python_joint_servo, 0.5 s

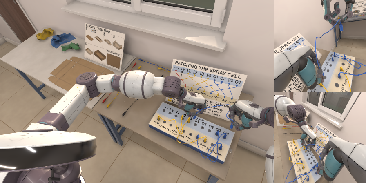R joints 68 60 -19 105 90 -84 -4, 676 -350 295, -15 17 -97, 79 61 -2, 0, tips 24 45 134, 28 65 136, 9 56 78. L joints 101 22 -79 99 62 -60 41, 708 -177 177, -16 -16 -97, -77 64 2, 0, tips 25 -45 134, 28 -66 136, 9 -55 79. Torso joints 423. Base. Camera 165 -299 1084, 46 43 -78, 54 -83 -14
right.servo_j([1.186, 1.045, -0.338, 1.838, 1.564, -1.461, -0.062])
right.gripper.move(0.000)
right.move_thumb(0.024, 0.045, 0.134)
right.move_index(0.028, 0.065, 0.136)
right.move_middle(0.009, 0.056, 0.078)
left.servo_j([1.760, 0.392, -1.379, 1.724, 1.088, -1.053, 0.718])
left.gripper.move(0.000)
left.move_thumb(0.025, -0.045, 0.134)
left.move_index(0.028, -0.066, 0.136)
left.move_middle(0.009, -0.055, 0.079)
torso.move(0.423)
base.move(0.000, 0.000, 0.000)

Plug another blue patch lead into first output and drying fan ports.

right.servo_j([1.038, 1.012, -0.371, 1.790, 1.527, -1.360, -0.277])
right.move_thumb(0.024, 0.050, 0.131)
right.move_index(0.029, 0.059, 0.132)
right.move_middle(0.009, 0.055, 0.079)
left.servo_j([1.735, 0.277, -1.413, 1.567, 1.101, -0.989, 0.580])
left.move_thumb(0.024, -0.051, 0.131)
left.move_index(0.029, -0.060, 0.133)
